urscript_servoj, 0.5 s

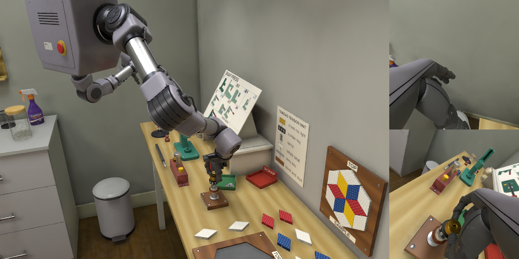R joints -39 52 107 82 -41 -68, 229 -403 104, 0 -1 -100, 52 85 -1, 12, tips 15 27 108, 22 62 109, 5 45 62, -12 42 56, -28 40 51. L joints 17 5 91 -35 -87 92, 546 417 300, 38 6 -92, 2 -100 -5, 96, tips 15 12 123, 26 -105 124, 5 -106 125, -16 -106 122, -40 -102 103. Torso joints 678. Camera -637 -1060 779, 70 60 -40, 64 -77 -4
servoj([-0.6756, 0.9031, 1.8648, 1.4299, -0.7161, -1.1953]) # right
rq_move(223) # right
set_thumb([0.015, 0.027, 0.108]) # right
set_index([0.022, 0.062, 0.109]) # right
set_middle([0.005, 0.045, 0.062]) # right
set_ring([-0.012, 0.042, 0.056]) # right
set_little([-0.028, 0.040, 0.051]) # right
servoj([0.2987, 0.0866, 1.5941, -0.6173, -1.5173, 1.6129]) # left
rq_move(0) # left
set_thumb([0.015, 0.012, 0.123]) # left
set_index([0.026, -0.105, 0.124]) # left
set_middle([0.005, -0.106, 0.125]) # left
set_ring([-0.016, -0.106, 0.122]) # left
set_little([-0.040, -0.102, 0.103]) # left
set_torso([0.678])

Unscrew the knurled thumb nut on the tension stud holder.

servoj([-0.2939, 0.6781, 1.7032, 1.2480, -1.6492, -2.0027]) # right
rq_move(255) # right
set_thumb([0.017, 0.038, 0.104]) # right
set_index([0.021, 0.051, 0.104]) # right
set_little([-0.027, 0.040, 0.051]) # right
servoj([0.2984, 0.0878, 1.5957, -0.6151, -1.5181, 1.6121]) # left
